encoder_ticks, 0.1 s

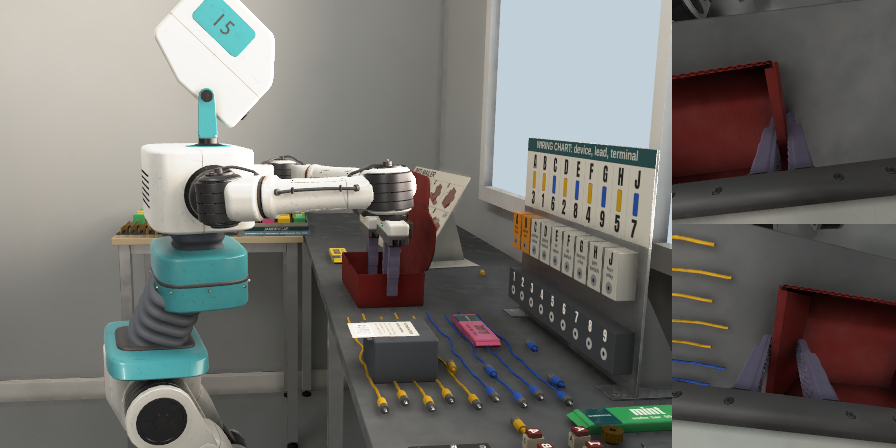R joints 95 31 -94 97 -85 85 -101, 467 -101 44, 1 6 -100, 22 97 6, 37. L joints 87 25 -87 83 -94 92 -135, 517 116 18, 1 2 -100, 22 98 2, 9. Torso joints 311. Base. Camera -187 -1462 444, 35 92 -16, 93 -35 1
3129,2401,984,3156,1081,3016,895,37,3038,2335,1055,2995,980,3091,516,9,311,0,0,2048

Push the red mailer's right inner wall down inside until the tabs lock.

3121,2352,956,3122,1062,3038,909,24,3039,2328,1053,2987,982,3097,516,0,311,0,0,2048
